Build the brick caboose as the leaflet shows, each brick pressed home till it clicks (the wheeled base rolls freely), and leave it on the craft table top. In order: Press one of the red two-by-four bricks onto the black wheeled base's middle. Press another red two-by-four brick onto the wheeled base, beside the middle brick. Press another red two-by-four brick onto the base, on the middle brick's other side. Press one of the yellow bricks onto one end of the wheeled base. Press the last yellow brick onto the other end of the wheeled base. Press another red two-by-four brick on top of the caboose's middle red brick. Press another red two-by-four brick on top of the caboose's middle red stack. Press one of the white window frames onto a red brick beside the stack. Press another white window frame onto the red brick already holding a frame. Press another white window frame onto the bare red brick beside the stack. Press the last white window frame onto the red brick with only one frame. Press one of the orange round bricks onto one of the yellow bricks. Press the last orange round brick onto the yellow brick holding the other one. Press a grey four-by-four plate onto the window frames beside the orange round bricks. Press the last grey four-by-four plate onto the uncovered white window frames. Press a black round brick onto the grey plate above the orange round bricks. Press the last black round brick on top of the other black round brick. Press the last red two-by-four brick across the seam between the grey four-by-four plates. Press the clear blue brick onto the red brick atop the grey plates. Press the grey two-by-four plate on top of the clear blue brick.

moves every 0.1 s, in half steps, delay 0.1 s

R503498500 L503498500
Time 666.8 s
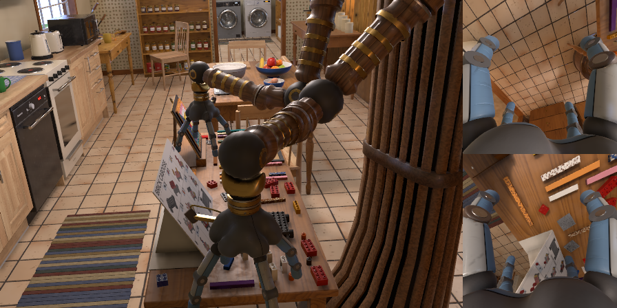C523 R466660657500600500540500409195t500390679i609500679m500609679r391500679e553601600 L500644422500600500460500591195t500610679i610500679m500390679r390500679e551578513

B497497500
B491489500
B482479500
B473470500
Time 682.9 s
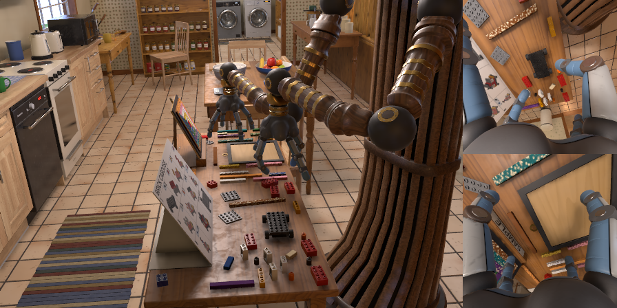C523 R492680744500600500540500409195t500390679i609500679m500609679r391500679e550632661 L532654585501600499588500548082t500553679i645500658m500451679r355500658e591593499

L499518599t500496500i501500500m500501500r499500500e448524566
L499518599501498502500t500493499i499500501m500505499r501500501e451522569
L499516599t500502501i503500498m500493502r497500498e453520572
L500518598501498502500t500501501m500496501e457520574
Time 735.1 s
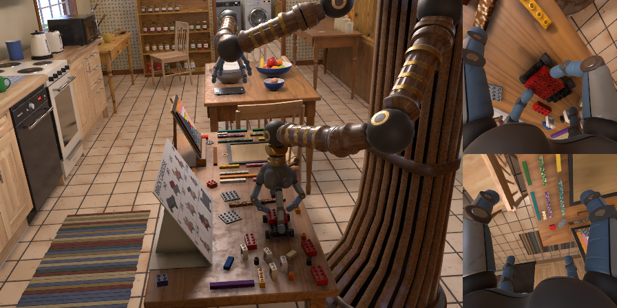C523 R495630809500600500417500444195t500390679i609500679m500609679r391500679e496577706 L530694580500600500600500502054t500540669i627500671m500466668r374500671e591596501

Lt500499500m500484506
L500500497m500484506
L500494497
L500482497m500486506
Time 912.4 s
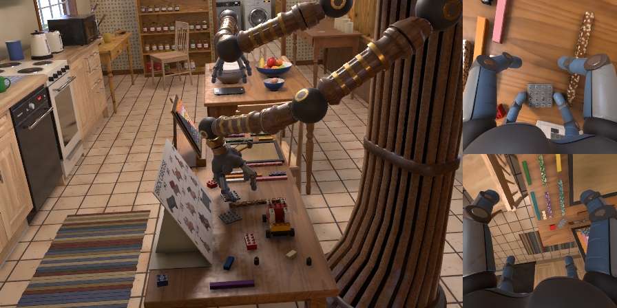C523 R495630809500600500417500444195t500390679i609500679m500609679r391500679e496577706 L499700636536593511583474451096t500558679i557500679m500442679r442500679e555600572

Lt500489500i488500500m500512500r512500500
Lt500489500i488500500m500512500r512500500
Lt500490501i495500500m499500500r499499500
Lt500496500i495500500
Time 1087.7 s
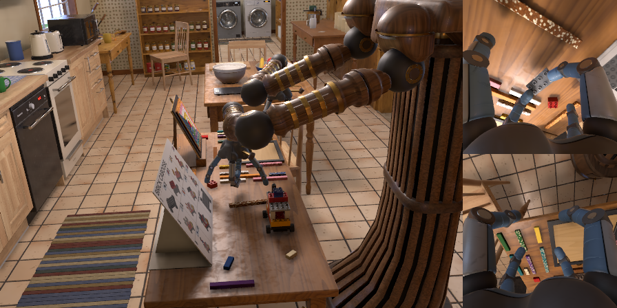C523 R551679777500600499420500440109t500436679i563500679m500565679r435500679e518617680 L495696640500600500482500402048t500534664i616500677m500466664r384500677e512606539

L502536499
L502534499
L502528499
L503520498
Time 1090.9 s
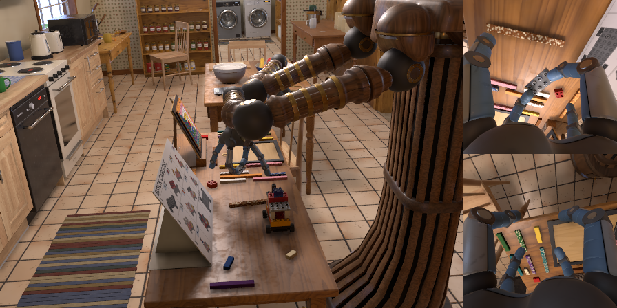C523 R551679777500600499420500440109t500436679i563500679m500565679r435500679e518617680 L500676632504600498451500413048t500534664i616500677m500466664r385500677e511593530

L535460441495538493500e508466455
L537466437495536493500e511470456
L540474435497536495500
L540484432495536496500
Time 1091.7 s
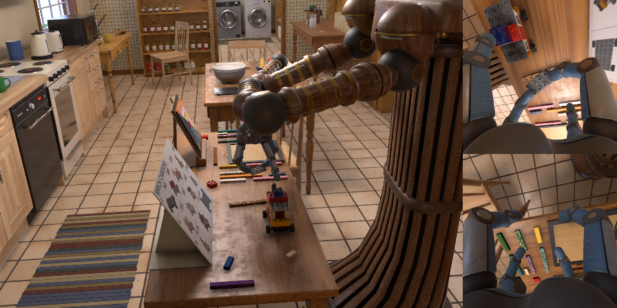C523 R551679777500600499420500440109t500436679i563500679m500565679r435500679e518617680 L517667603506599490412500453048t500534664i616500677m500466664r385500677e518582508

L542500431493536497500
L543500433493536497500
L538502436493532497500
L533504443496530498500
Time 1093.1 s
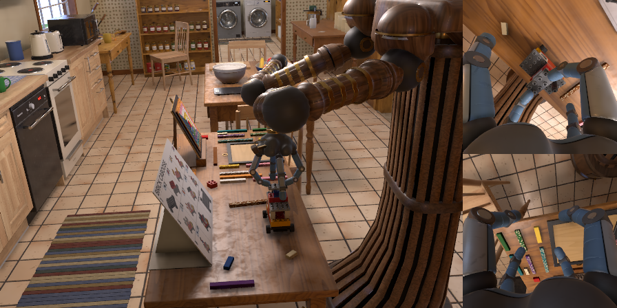C523 R551679777500600499420500440109t500436679i563500679m500565679r435500679e518617680 L530670580501598481400500495048t500534664i616500677m500466664r385500677e528576492

L505508504504502495500
L504508502
L503504500
L503502500
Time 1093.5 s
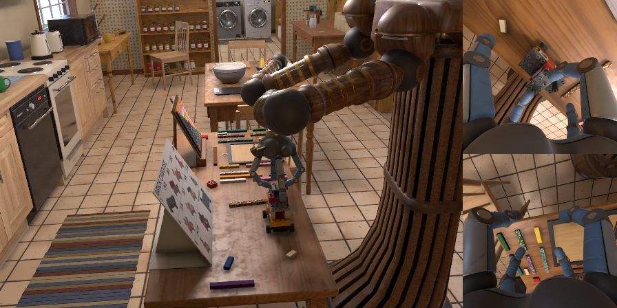C523 R551679777500600499420500440109t500436679i563500679m500565679r435500679e518617680 L531672580504598483400503496048t500534664i616500677m500466664r385500677e528578492

L504502499
L504502499
L503504500
hold
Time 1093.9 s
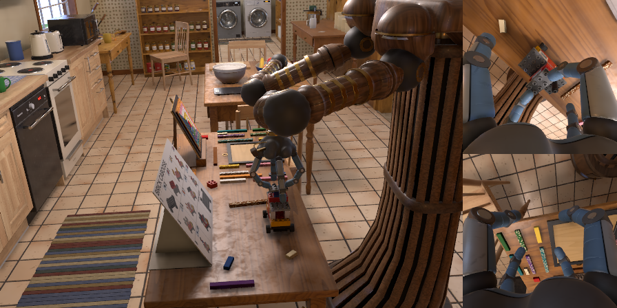C523 R551679777500600499420500440109t500436679i563500679m500565679r435500679e518617680 L531672581503598483400503496048t500534664i616500677m500466664r385500677e528578492

hold
hold
L503498498
L503496498
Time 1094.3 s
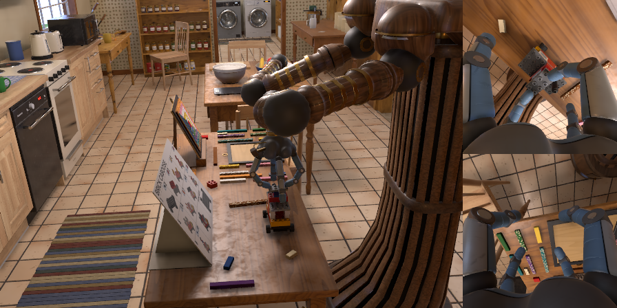C523 R551679777500600499420500440109t500436679i563500679m500565679r435500679e518617680 L531672581503598483400503496048t500534664i616500677m500466664r385500677e528578492

L504496499
hold
L503498500
L503502500
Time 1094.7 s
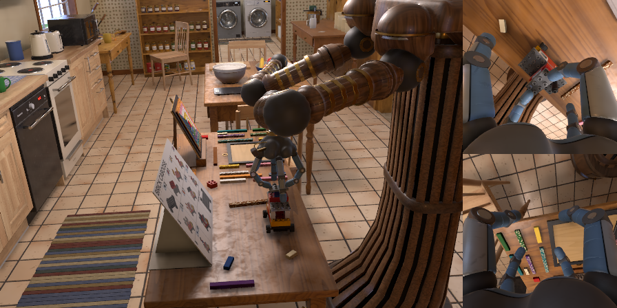C523 R551679777500600499420500440109t500436679i563500679m500565679r435500679e518617680 L531672580503598483400503496048t500534664i616500677m500466664r385500677e528578491

hold
L503504500
hold
hold
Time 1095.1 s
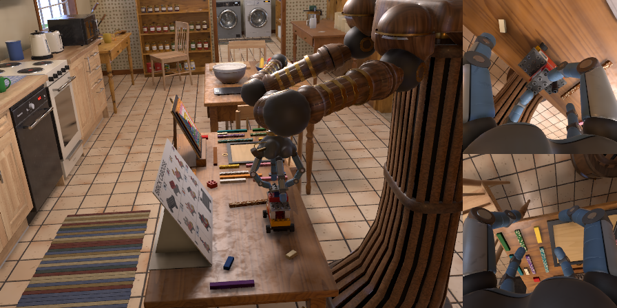C523 R551679777500600499420500440109t500436679i563500679m500565679r435500679e518617680 L531672581503598483400503496048t500534664i616500677m500466664r385500677e528578492

hold
hold
L503506498
L503508498
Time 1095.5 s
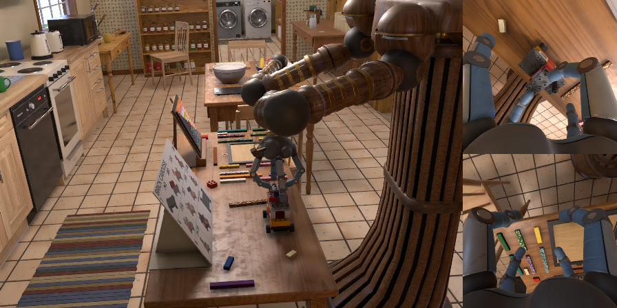C523 R551679777500600499420500440109t500436679i563500679m500565679r435500679e518617680 L531672581503598483400502496048t500534664i616500677m500466663r385500677e528578492

L504510499
L504512499
L504512499
L504514499
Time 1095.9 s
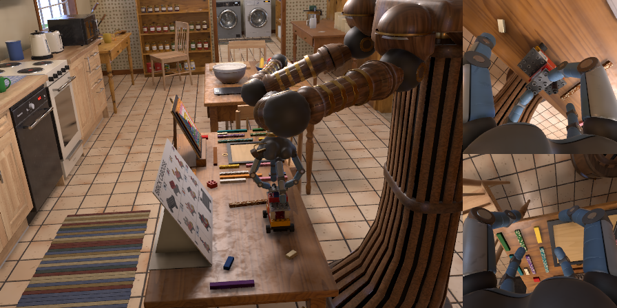C523 R551679777500600499420500440109t500436679i563500679m500565679r435500679e518617680 L531673581503599483400502496049t500534663i616500677m500466663r385500677e528579492

L506516498
L505518497
L505520497t500496500m500508497
L506520498
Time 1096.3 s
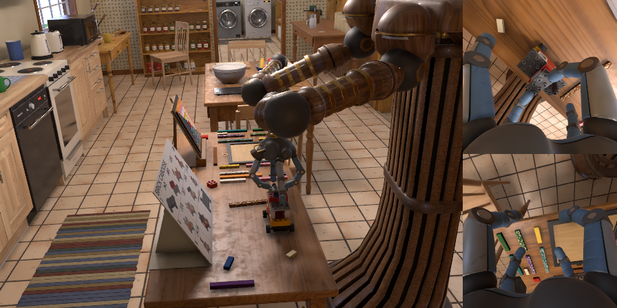C523 R551679777500600499420500440109t500436679i563500679m500565679r435500679e518617680 L530674581503599483400502496049t500534661i616500677m500465662r385500677e528579492

L506520498
hold
L507514495
L507508495
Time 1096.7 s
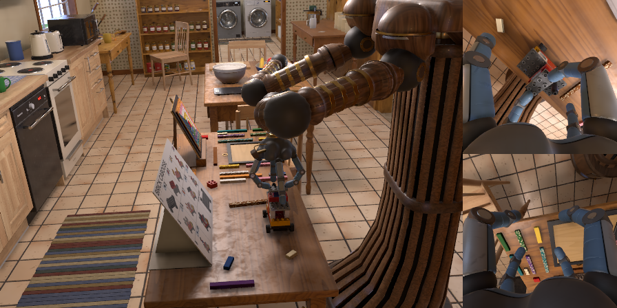C523 R551679777500600499420500440109t500436679i563500679m500565679r435500679e518617680 L530674581502599483400502496050t500534661i616500677m500465662r385500677e528580492

L505504497
L505502497
L506502498
hold
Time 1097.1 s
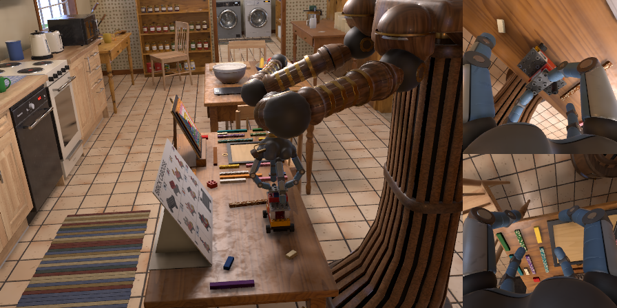C523 R551679777500600499420500440109t500436679i563500679m500565679r435500679e518617680 L531673581503599483400502496049t500534663i616500677m500466664r385500677e528579491

hold
hold
L504498499
L504492499t500496499m500506497
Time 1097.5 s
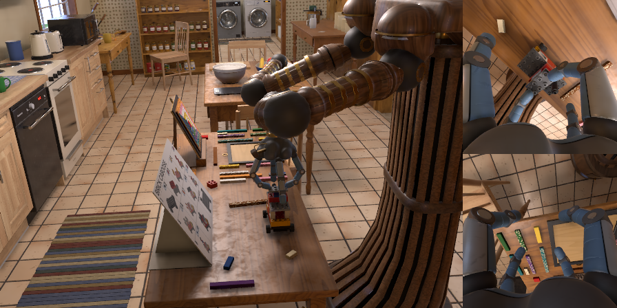C523 R551679777500600499420500440109t500436679i563500679m500565679r435500679e518617680 L531673581503599483400502496049t500534663i616500677m500466664r385500677e528579492

Lt500499499m500502499
Lt500500499m500499501
Lt500502501m500498502
Lt500503504i506500497m500496505r494500497
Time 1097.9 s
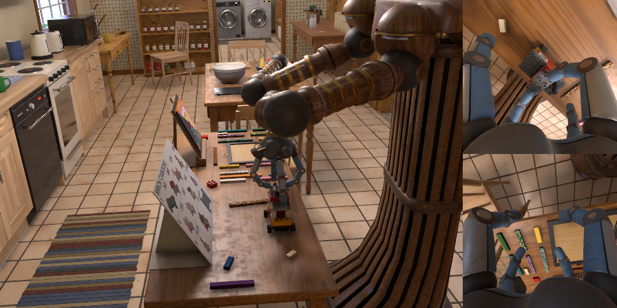C523 R551679777500600499420500440109t500436679i563500679m500565679r435500679e518617680 L531672581503598483400503496049t500534663i616500677m500466664r385500677e528579492

Lt500505507i513500493m500495506r487500493
Lt500504506i512500494m500495506r488500494
Lt500502503m499493506
Lt500503503m499492506
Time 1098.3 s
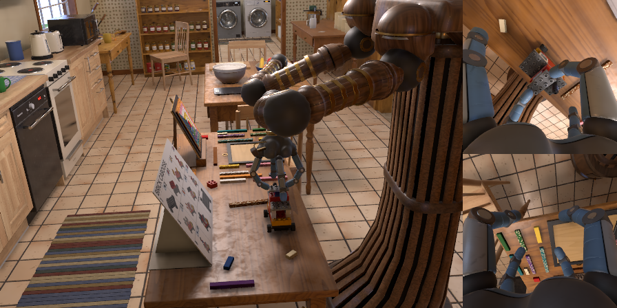C523 R551679777500600499420500440109t500436679i563500679m500565679r435500679e518617680 L531672581504598483400503496054t500539670i627500671m501466667r373500672e528578492

L502504499500500500500t500500499m498491506
Lm498491506
Li505500497m499497502r495500497
L503498500i511500492m500502498r489500492
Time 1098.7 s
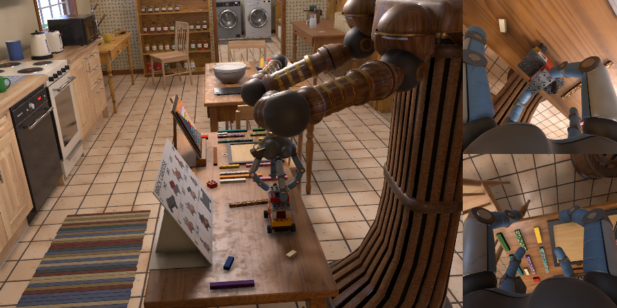C523 R551679777500600499420500440109t500436679i563500679m500565679r435500679e518617680 L531672581504598483400503496062t500539670i629500670m499457673r371500670e528579492

L504494499i513500490r487500490
L503488500t500500501i511500491m500503498r488500491
L502482499i508500494r492500494
L502474499t500503505i505500496m500498504r495500496
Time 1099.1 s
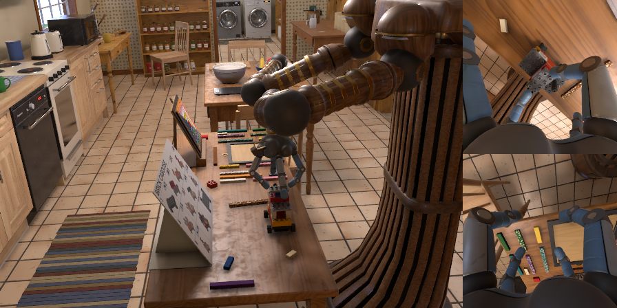C523 R551679777500600499420500440109t500436679i563500679m500565679r435500679e518617680 L531670581504598483400503496059t500539670i643500660m499460671r356500659e528577491

L503456500t500509508m501492508
L504438502t500514507m501487507
L512428504t500516504m500484504e500454500
L522426507e498450504
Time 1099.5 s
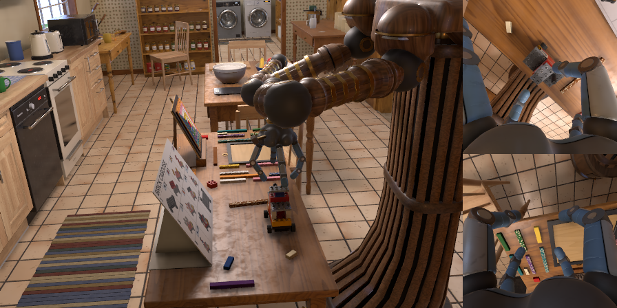C523 R551679777500600499420500440109t500436679i563500679m500565679r435500679e518617680 L532658581503599483400503496085t500553678i645500658m500449678r355500659e529570491

L530430511m500492501
L532438511t500502500r499500499
L529450509
L525464507
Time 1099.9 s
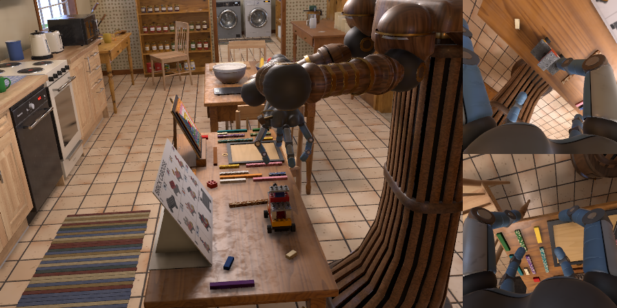C523 R551679777500600499420500440109t500436679i563500679m500565679r435500679e518617680 L538644583503599483400502496098t500559679i646500658m500441679r355500659e528561492

L516478506
L510490503r498500498
hold
L504500499
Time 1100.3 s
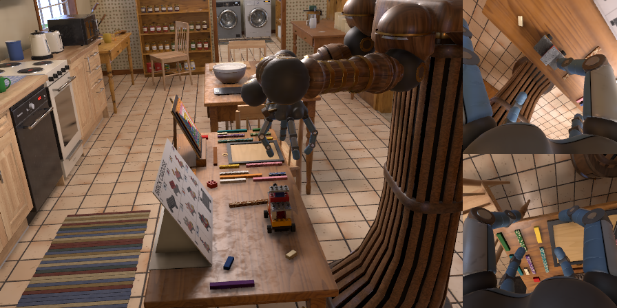C523 R551679777500600499420500440109t500436679i563500679m500565679r435500679e518617680 L540641584504598483400503496099t500559679i646500658m500441679r356500659e528560493

hold
hold
hold
hold
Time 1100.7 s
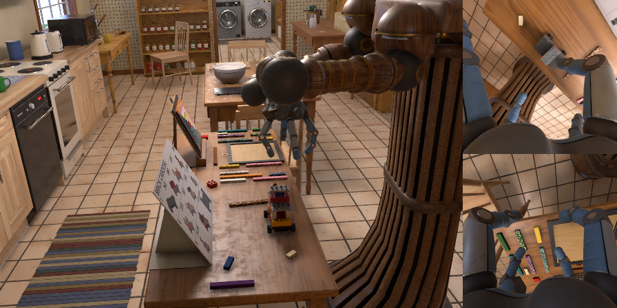C523 R551679777500600499420500440109t500436679i563500679m500565679r435500679e518617680 L540641584504598483400503496099t500559679i646500658m500441679r356500659e527560494

hold
hold
hold
hold
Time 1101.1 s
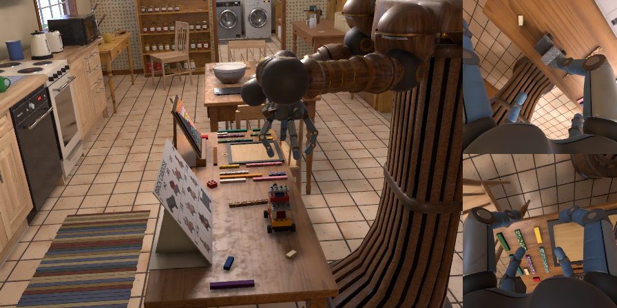C523 R551679777500600499420500440109t500436679i563500679m500565679r435500679e518617680 L540641584504598483400503496099t500559679i646500658m500441679r356500659e527560494

done
